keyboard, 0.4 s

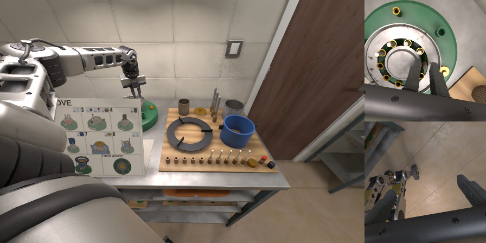R 432 265 -115, 0 100 0, 84 0 -54, 110. L -249 330 599, -10 98 17, 89 0 46, 17. Base. Head 33 41. Camera 479, 0 66 75, 100 0 0

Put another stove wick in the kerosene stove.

L> d46 r28 s40 k1 e3 l1
